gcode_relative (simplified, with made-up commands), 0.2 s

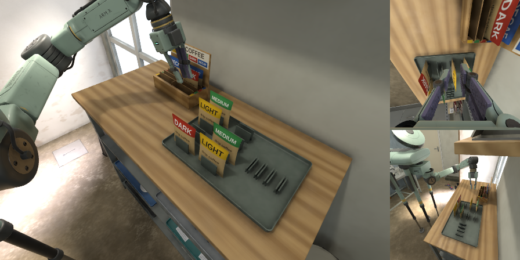R 716 -66 189, 9 -34 -94, 97 -17 16, 22. Base. Camera 268 -412 502, 59 39 -71, 56 -83 2

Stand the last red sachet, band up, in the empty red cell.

G91 G1 X-38.4 Y-21.9 Z-4.8 A0.9 B-0.8 C0.4 S22.1
